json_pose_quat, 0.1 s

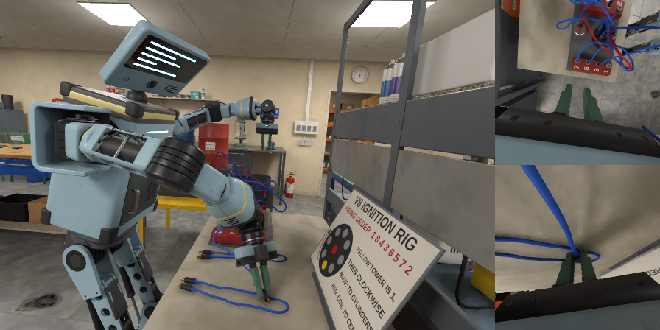R 534 -266 19, 29 -49 -82, 87 50 0, 13. L 517 401 351, -1 -26 -96, -100 7 -1, 21. Base. Camera 512 -855 455, -7 98 -16, 100 8 5
{"right": {"position": [0.534, -0.266, 0.019], "rotation": [0.259, 0.480, 0.825, -0.148], "gripper": 0.013}, "left": {"position": [0.517, 0.401, 0.351], "rotation": [0.094, 0.677, -0.724, 0.094], "gripper": 0.021}, "base": [0.000, 0.000, 0.000]}

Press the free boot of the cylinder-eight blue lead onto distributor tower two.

{"right": {"gripper": 0.000}}
